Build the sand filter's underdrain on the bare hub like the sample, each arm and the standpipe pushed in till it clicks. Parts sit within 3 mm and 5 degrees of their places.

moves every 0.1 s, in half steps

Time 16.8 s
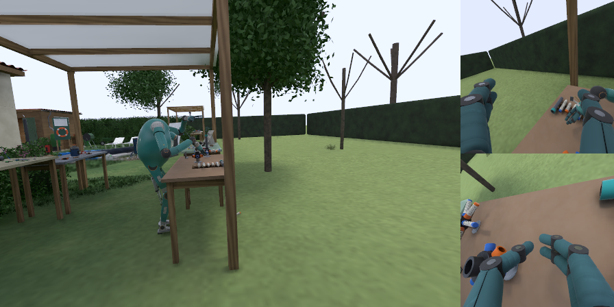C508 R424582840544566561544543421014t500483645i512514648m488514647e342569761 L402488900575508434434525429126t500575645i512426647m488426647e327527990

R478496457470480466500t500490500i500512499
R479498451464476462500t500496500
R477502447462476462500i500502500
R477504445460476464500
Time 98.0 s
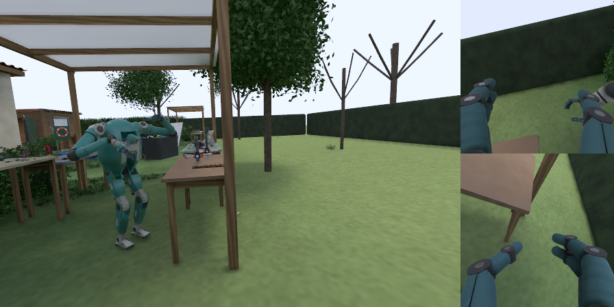C508 R295566690574565480518453414046t500468646i512532647m488531646e187557679 L325488746505508400403525497126t500575645i512426647m488426647e337527863

B502498499
B505496499
B507493498
B509491497
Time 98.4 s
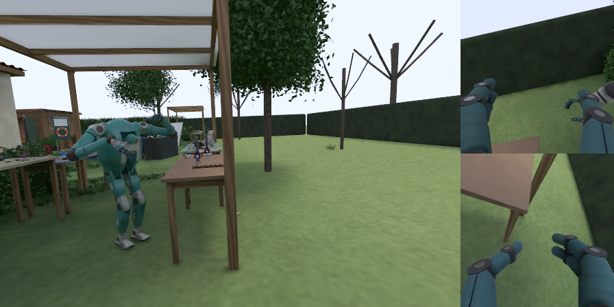C508 R296566686573565479517453414046t500468646i512532647m488531646e187557677 L325488743505508400403525497126t500575645i512426647m488426647e338527860

B512489495
B514486495
B516484494
B518482493
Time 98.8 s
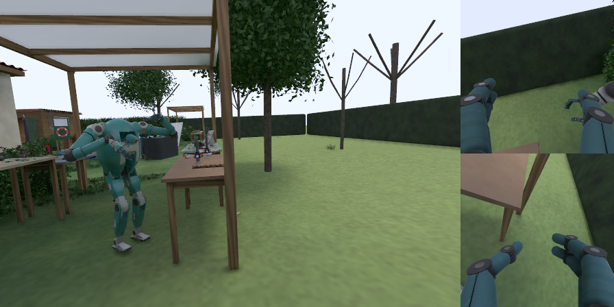C508 R296566677573565478516453413046t500468646i512532647m488531646e187557669 L327488733503508400403525499126t500575645i512426647m488426647e341527851

B521479492
B523477492
B525476491
B526474490
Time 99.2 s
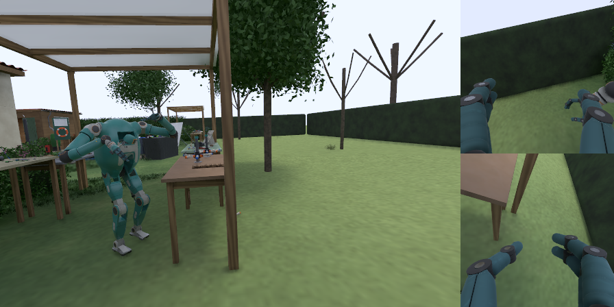C508 R297566661573565476514453413046t500468646i512532647m488531646e188557657 L329488717501508400403525501126t500575645i512426647m488426647e346527835

B528471490
B530470489
B532468488
B533467488
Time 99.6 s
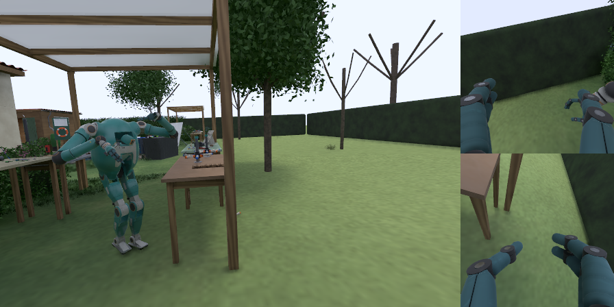C508 R297566641572565474511453413046t500468646i512532647m488531646e188557641 L331488695497508400403525504126t500575645i512426647m488426647e351527814

B534466488
B535465487
B537463486
B538461486
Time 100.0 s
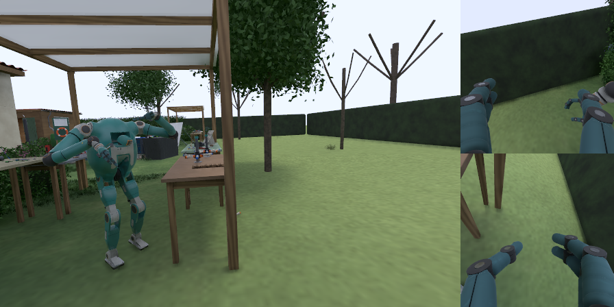C508 R296565617571565471507453412046t500468646i512532647m488531646e187557622 L332488670493507400404525508126t500575645i512426647m488426647e357527788

B539460486
B539460486
B540460485
B541459485
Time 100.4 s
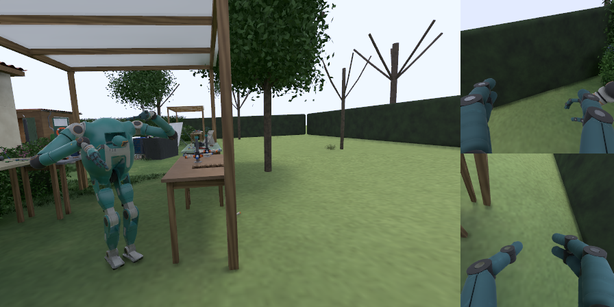C508 R294565591569565468504453412046t500468646i512532647m488531646e186557600 L332488642489507401404525512126t500575645i512426647m488426647e363527759

B541459485
B541459485
B541459484
B541458485
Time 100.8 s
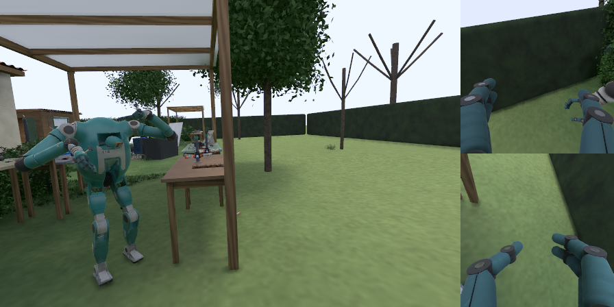C508 R291565564568565465499453412046t500468646i512532647m488531646e183557578 L332488613485508401405525517126t500575645i512426647m488426647e367527728

B541458485
B540459485
B540460485
B539461486
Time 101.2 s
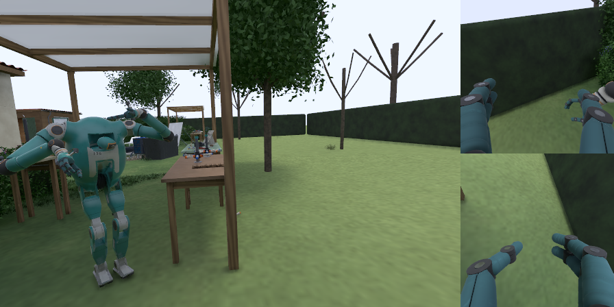C508 R287565537566565462496453412046t500468646i512532647m488531646e179557556 L329488584480508402405525521126t500575645i512426647m488426647e370527698

B538462486
B537462486
B537463486
B536464487
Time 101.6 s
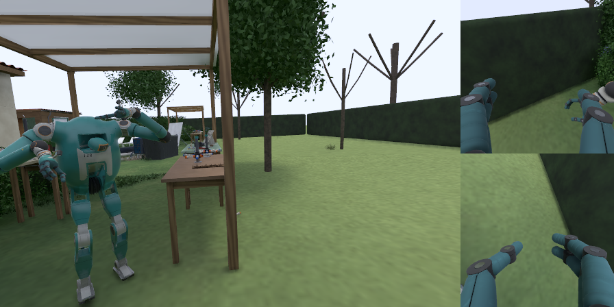C508 R281566513564565459492453412046t500468646i512532647m488531646e175557536 L326488558476508403406525525126t500575645i512426647m488426647e372527670

B535465487
B533467488
B531469489
B529471489
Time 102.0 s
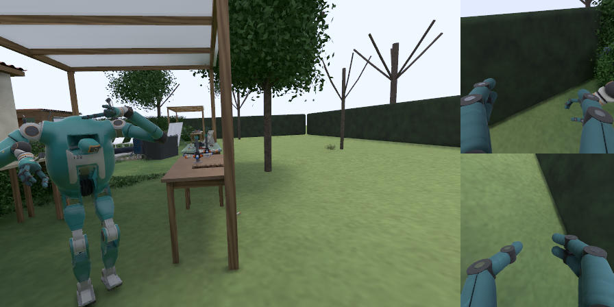C508 R277566492563565457489453412046t500468646i512532647m488531646e171557518 L323488535473508404407525528126t500575645i512426647m488426647e372527645

B528472490
B526474490
B524476491
B522478492
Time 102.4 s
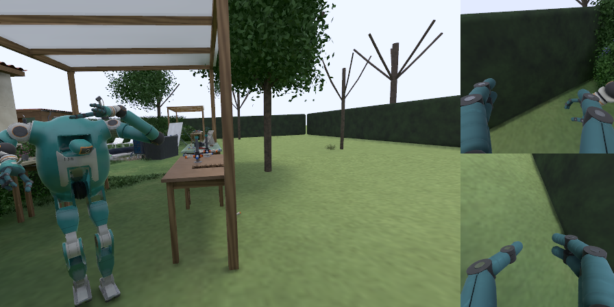C508 R272566477562565456487453413046t500468646i512532647m488531646e167557505 L320488519470508405408525531126t500575645i512426647m488426647e372527625

B520480493
B518482493
B516484494
B514487495
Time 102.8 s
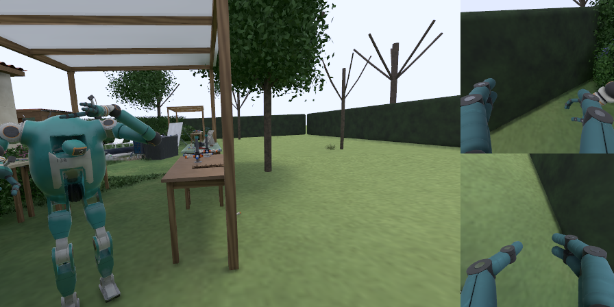C508 R269566465561565454485453413046t500468646i512532647m488531646e164557495 L317488507468508405409525533126t500575645i512426647m488426647e371527611

B511489496
B508491497
B506494498
B504496499
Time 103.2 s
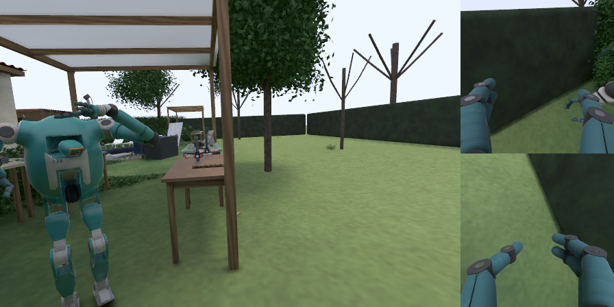C508 R267566459561565454484453413046t500468646i512532647m488531646e162557490 L315488500467508406409525533126t500575645i512426647m488426647e371527605

hold
B502499501
B505500502
B509499505
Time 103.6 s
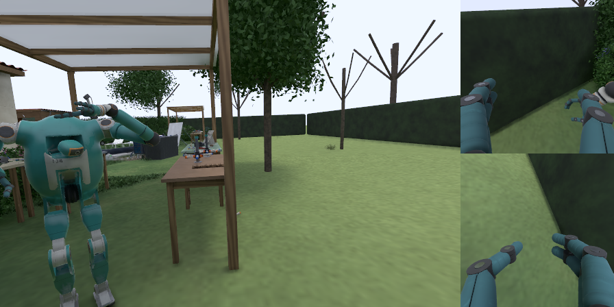C508 R268565458561565454484453413046t500468646i512532647m488531646e163557489 L316488500468507406409525533126t500575645i512426647m488426647e371527604

B512499507
B516498509
B519498511
B522497513
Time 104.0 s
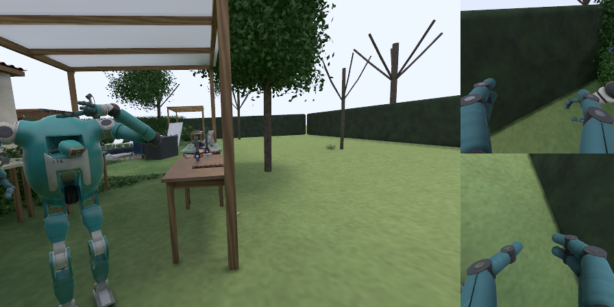C508 R275565453562565456487453413046t500468646i512532647m488531646e169557481 L323488496471508405408525530126t500575645i512426647m488426647e374527601

B525497515
B529497517
B533497519
B536496521
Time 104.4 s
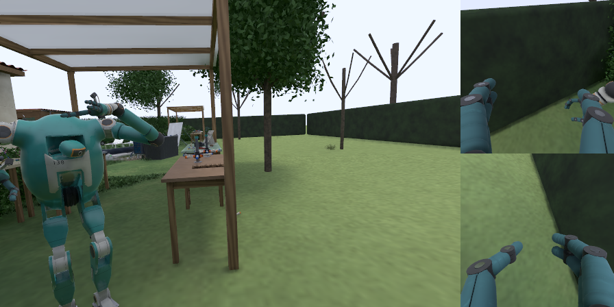C508 R289565444564565459491453412046t500468646i512532647m488531646e181557467 L334488489476508403407525525126t500575645i512426647m488426647e380527598

B538496523
B541496524
B544496526
B547495528
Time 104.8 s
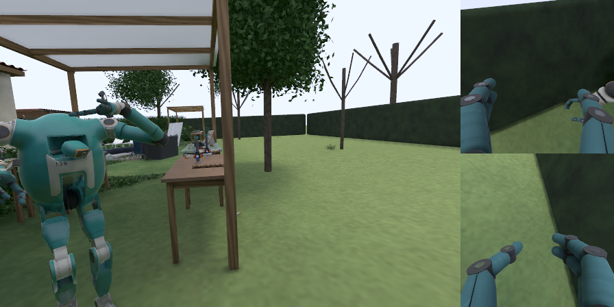C508 R310565433567565464498453412046t500468646i512532647m488531646e199557449 L351488481483508402405525518126t500575645i512426647m488426647e388527593

B550495530
B553495531
B555495532
B558495534
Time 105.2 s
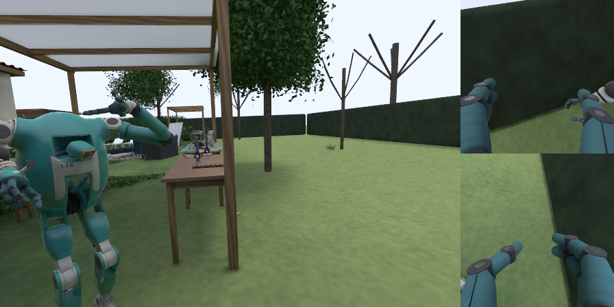C508 R337565420570565470506453412046t500468646i512532647m488531646e225557426 L374488473492508401404525509126t500575645i512426647m488426647e399527587

B560495535
B562494537
B564494538
B566494539
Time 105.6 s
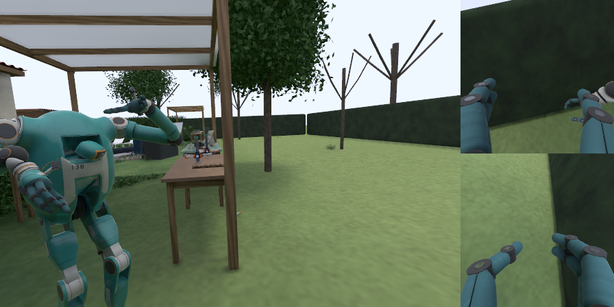C508 R370565409573565478516453413046t500468646i512532647m488531646e257557403 L401488465504508400403525498126t500575645i512426647m488426647e413527582

B568494540
B569494540
B571494542
B571494542
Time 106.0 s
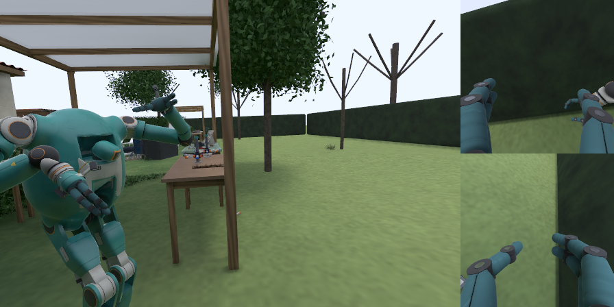C508 R408566401575565488527453416046t500468646i512532647m488531646e296557382 L432488461516508402404525486126t500575645i512426647m488426647e429527579

B573494543
B575494544
B576494545
B576494545
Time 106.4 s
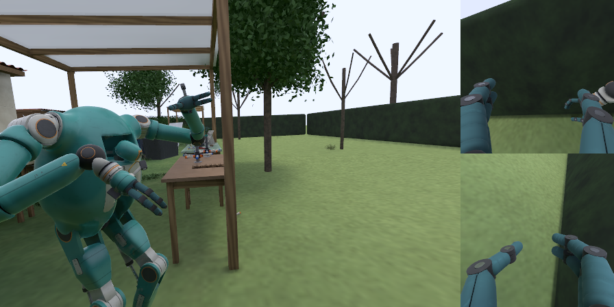C508 R450566398576565498538453420046t500468646i512532647m488531646e341557364 L465488460529508405407525474126t500575645i512426647m488426647e447527577

B577494545
B577493545
B577493546
B578494546
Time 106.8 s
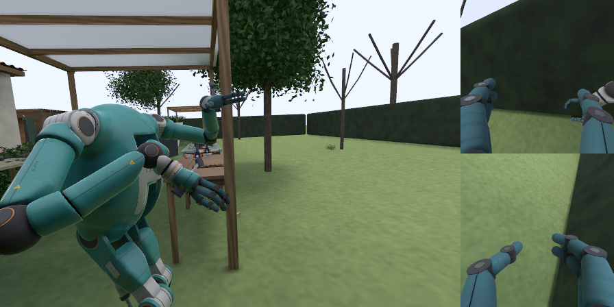C508 R487565400576565507547453425046t500468646i512532647m488531646e389557352 L494488464540508409411525463126t500575645i512426647m488426647e465527578

B577494545
B578494546
B577494546
B575494544
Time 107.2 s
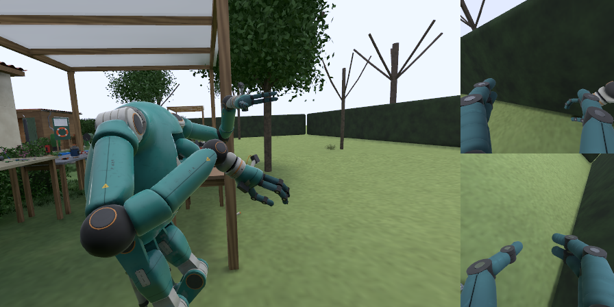C508 R529566408574565517557453432046t500468646i512532647m488531646e439557347 L528488472552508415416525451126t500575645i512426647m488426647e483527581

B575493544
B574493544
B573494543
B573494543
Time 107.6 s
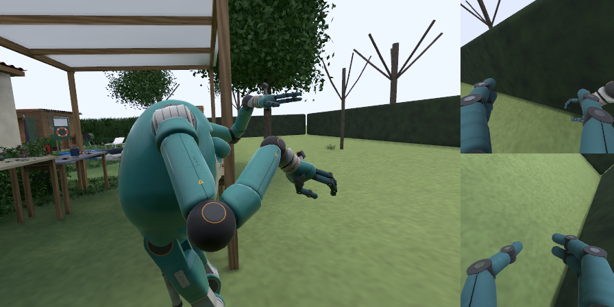C508 R573566423571565528566453441046t500468646i512532647m488531646e486557349 L562488486564508423424525439126t500575645i512426647m488426647e500527586

B571494542
B569494541
B568494540
B565494538
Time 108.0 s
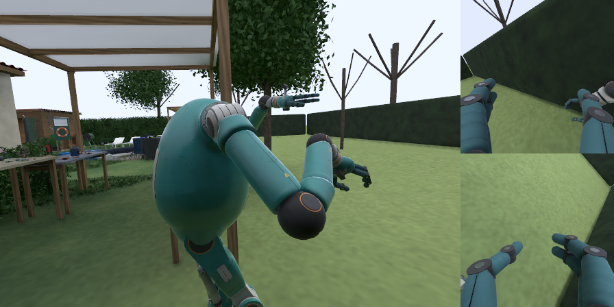C508 R603566437568565535572453449046t500468646i512532647m488531646e531557356 L586488499572508431431525432126t500575645i512426647m488426647e515527593

B564494537
B561495536
B559495535
B557495534
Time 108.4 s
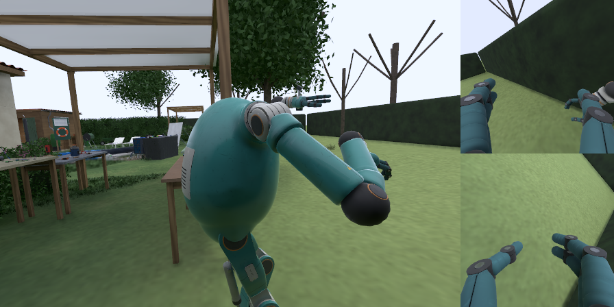C508 R635566458563565543578453458046t500468646i512532647m488531646e570557367 L611488517580508440440525424126t500575645i512426647m488426647e528527601

B555495532
B552495531
B549495529
B546495527
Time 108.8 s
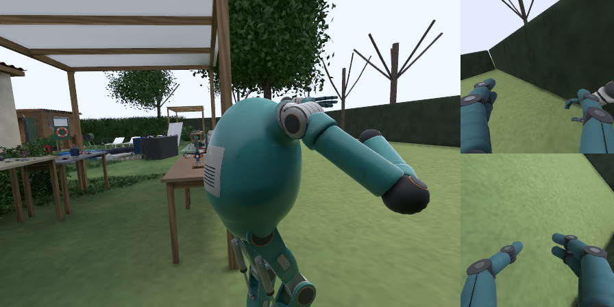C508 R658566476558565549581453465046t500468646i512532647m488531646e601557379 L628488533585508448447525419126t500575645i512426647m488426647e538527608

B544495526
B541496525
B538496522
B535496520
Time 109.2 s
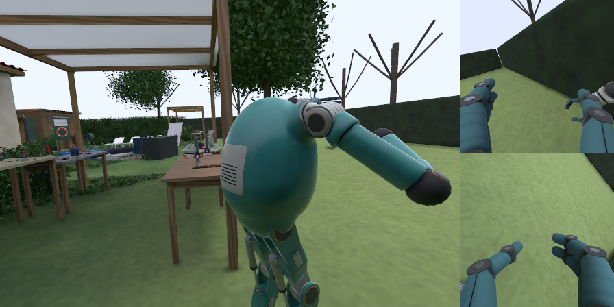C508 R674566491555565553583453471046t500468646i512532647m488531646e625557391 L641488546588508454453525415126t500575645i512426647m488426647e545527615

B532497519
B529497517
B525497515
B521498512
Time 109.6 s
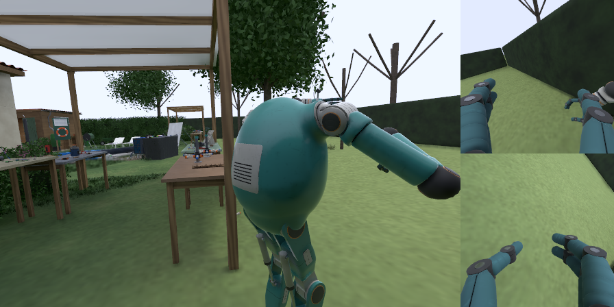C508 R684566501552565555585453475046t500468646i512532647m488531646e642557401 L648488554590508458457525413126t500575645i512426647m488426647e550527620

B518498511
B515498509
B511499507
B507499504
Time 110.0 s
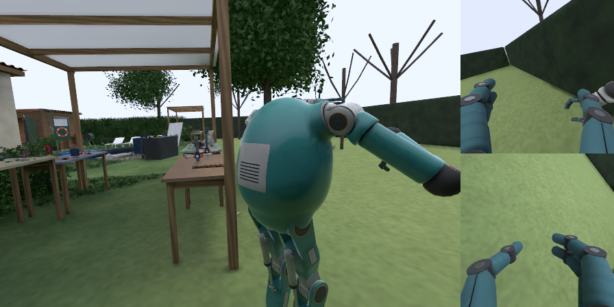C508 R690566508551565557585453477046t500468646i512532647m488531646e650557406 L652488560591508460460525412126t500575645i512426647m488426647e552527623

B504499502
hold
hold
hold
hold
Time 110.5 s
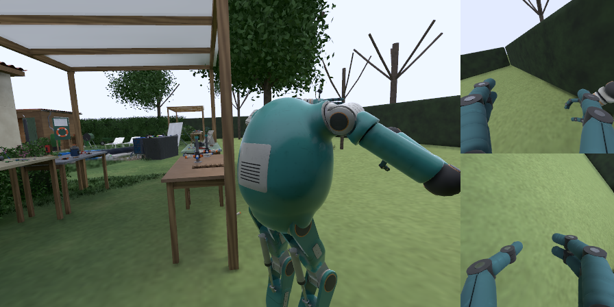C508 R690566509551565557585453478046t500468646i512532647m488531646e651557407 L652488560592508461460525412126t500575645i512426647m488426647e553527623

hold
B503499503
B508498506
B513497509
B517496512
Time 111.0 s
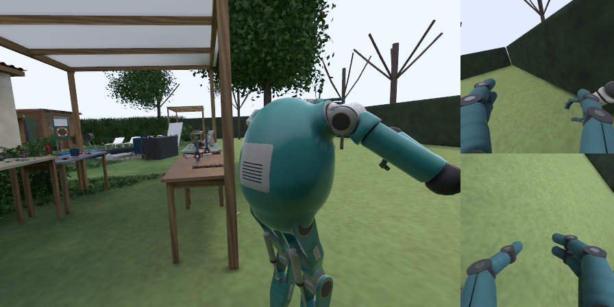C508 R692565511550565558586453479046t500468646i512532647m488531646e655557409 L654488562592507462461525411126t500575645i512426647m488426647e554527624

B520495515
B524495518
B528494521
B533493525
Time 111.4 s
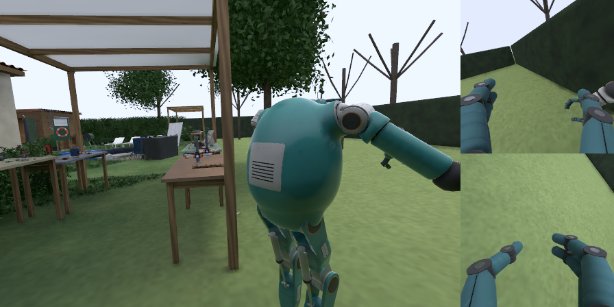C508 R700565522547565560587453483046t500468646i512532647m488531646e669557418 L659488571594507467466525409126t500575645i512426647m488426647e557527627

B537492528
B540491530
B543491532
B547490535
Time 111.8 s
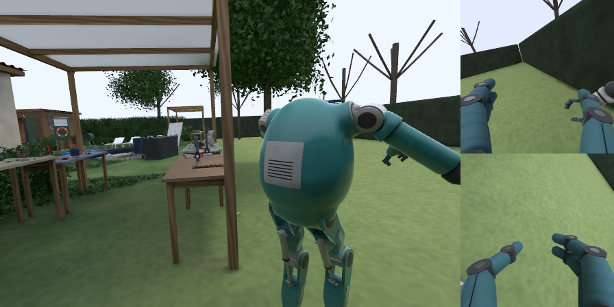C508 R714566541541565564588453491046t500468646i512532647m488531646e692557434 L669488586597508475474525407126t500575645i512426647m488426647e561527633

B551489538
B553489540
B556489542
B559488544
